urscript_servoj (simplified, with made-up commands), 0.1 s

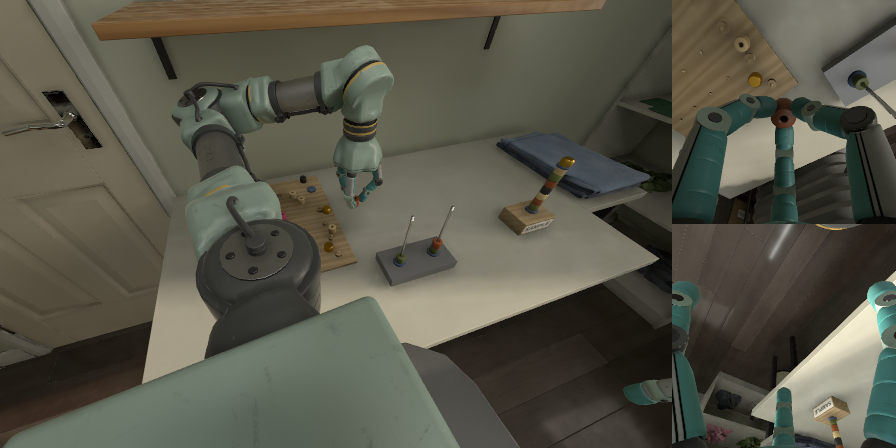R joints 116 18 -103 100 -96 99 138, 451 -34 227, 0 0 -100, 0 100 0, 142, tips 0 -82 147, 71 41 147, -71 41 147. L joints 88 98 -71 129 -126 129 -27, 263 469 181, 0 0 -100, 98 -21 0, 17, tips 0 15 146, 14 -8 146, -16 -8 146. Torso joints 255. Base. Head 67 46. Camera 55 77 552, 27 64 -72, 92 -38 0
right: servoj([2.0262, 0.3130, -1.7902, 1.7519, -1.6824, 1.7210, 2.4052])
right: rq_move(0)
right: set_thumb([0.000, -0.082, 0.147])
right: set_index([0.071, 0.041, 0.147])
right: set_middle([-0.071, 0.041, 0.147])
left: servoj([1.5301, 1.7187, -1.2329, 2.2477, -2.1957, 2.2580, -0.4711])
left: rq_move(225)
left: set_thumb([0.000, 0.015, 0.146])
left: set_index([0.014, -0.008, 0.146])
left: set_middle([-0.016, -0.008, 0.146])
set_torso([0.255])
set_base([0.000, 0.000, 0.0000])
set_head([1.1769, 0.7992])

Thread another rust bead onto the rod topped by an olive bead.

left: servoj([1.5723, 1.4951, -1.1190, 2.2268, -2.2604, 2.4901, -0.4020])
left: rq_move(251)
left: set_thumb([0.000, 0.006, 0.141])
left: set_index([0.002, -0.001, 0.139])
left: set_middle([-0.002, -0.002, 0.139])
set_base([0.000, 0.000, 0.0002])
set_head([1.1746, 0.7987])
